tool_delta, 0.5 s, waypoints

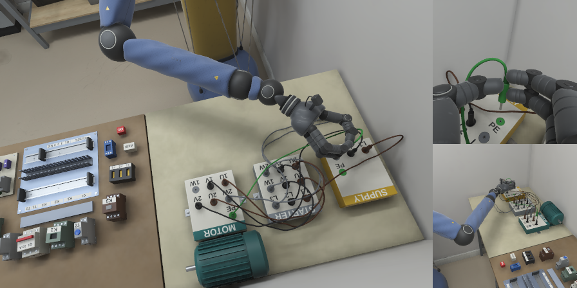R 302 659 264, 76 8 -64, -63 -11 -77, 2, tips 0 -13 158, 15 11 159, -15 12 160. Camera 846, -8 92 39, 100 9 0

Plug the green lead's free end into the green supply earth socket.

R423500547499504504498t500516490i500485492m500485491
